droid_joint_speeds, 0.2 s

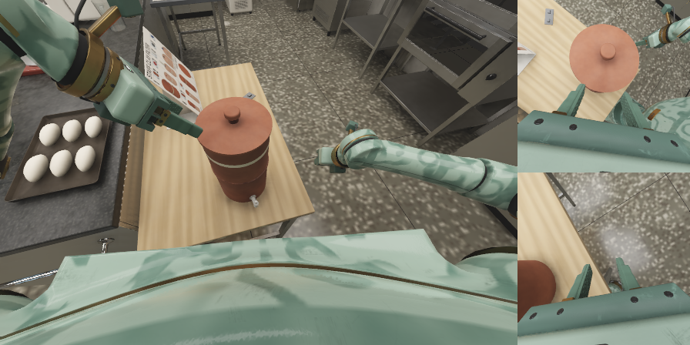R joints 42 59 -69 125 59 -89 101, 406 -256 143, 42 -2 -91, -12 -99 -4, 44. L joints 69 42 -41 139 126 -123 75, 352 115 418, 30 -41 -86, -80 -60 1, 65. Torso joints 430. Base. Camera 103 -5 649, 48 -3 -88, -7 -100 0

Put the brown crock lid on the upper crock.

[0.00, 0.00, 0.00, -0.02, 0.00, 0.03, -0.02, 0.60, 0.01, 0.30, 0.18, 0.21, 0.24, 0.09, -0.03, 0.41, 0.002, 0.000, 0.000, 0.00]
